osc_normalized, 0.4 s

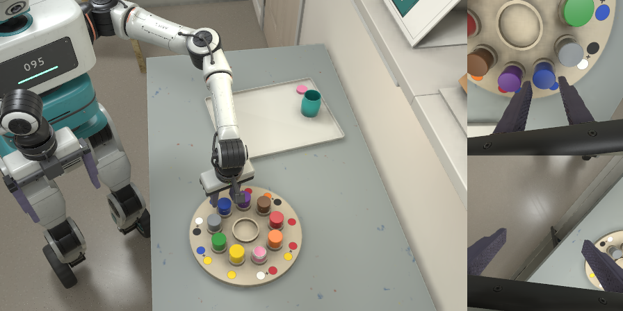R 466 -100 313, 0 0 -100, 0 100 0, 128. L 547 256 77, -20 5 -98, -22 -98 0, 45. Camera 1108 -157 1123, -49 39 -78, 62 79 1

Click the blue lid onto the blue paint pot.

[0.000, 0.000, 0.000, 0.000, 0.000, 0.000, -1.00, -0.010, 0.003, 0.015, 0.000, 0.000, 0.000, 0.80]
